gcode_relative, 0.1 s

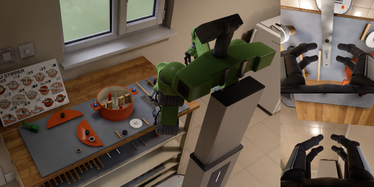R 490 -368 203, 0 0 -100, 99 11 0, 18, tips 18 -17 147, 18 17 146, -18 20 147, -18 -19 147. L 408 -40 94, 0 0 -100, -9 100 0, 48, tips 18 32 131, 18 -32 131, -18 -32 131, -18 32 130. Base. Camera -634 932 1367, 60 -47 -65, -57 -82 7

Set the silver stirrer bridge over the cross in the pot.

T1 G91 G1 X0.0 Y0.0 Z0.0 A0.0 B0.0 C0.0 S18.3
T2 G91 G1 X-0.1 Y-0.9 Z-4.3 A0.0 B0.3 C0.3 S47.8
